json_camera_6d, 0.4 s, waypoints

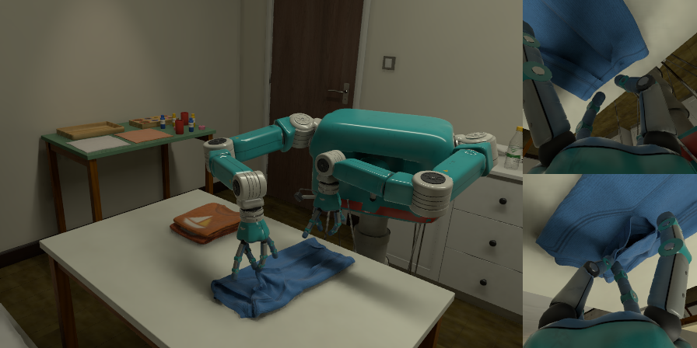R -15 237 1081, 7 97 21, 73 10 -68, 0, tips 0 -2 124, 76 0 121, 0 10 127, -76 0 122. L 196 170 1278, -2 94 33, -69 -25 68, 23, tips 0 18 123, 96 0 108, 0 -18 123, -90 0 114. Base. Camera 655, 3 -94 -33
{"right": {"position": [-0.015, 0.237, 1.081], "rotation": [0.682, -0.203, 0.702, 0.728, 0.097, -0.679], "gripper": 0.000, "thumb": [0.000, -0.002, 0.124], "index": [0.076, 0.000, 0.121], "middle": [0.000, 0.010, 0.127], "ring": [-0.076, 0.000, 0.122]}, "left": {"position": [0.196, 0.170, 1.278], "rotation": [-0.727, 0.212, -0.653, -0.686, -0.251, 0.683], "gripper": 0.023, "thumb": [0.000, 0.018, 0.123], "index": [0.096, 0.000, 0.108], "middle": [0.000, -0.018, 0.123], "ring": [-0.090, 0.000, 0.114]}, "base": [0.000, 0.000, 0.000]}

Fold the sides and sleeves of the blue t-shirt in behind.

{"right": {"position": [-0.031, 0.242, 1.094], "rotation": [0.707, -0.198, 0.679, 0.697, 0.029, -0.717], "gripper": 0.000, "thumb": [0.000, 0.017, 0.112], "index": [0.075, 0.000, 0.122], "middle": [0.000, -0.022, 0.105], "ring": [-0.076, 0.000, 0.121]}, "left": {"position": [0.196, 0.170, 1.278], "rotation": [-0.727, 0.211, -0.653, -0.686, -0.251, 0.683], "gripper": 0.023, "thumb": [0.000, 0.017, 0.123], "index": [0.096, 0.000, 0.108], "middle": [0.000, -0.018, 0.123], "ring": [-0.094, 0.000, 0.110]}, "base": [0.000, 0.000, 0.000]}
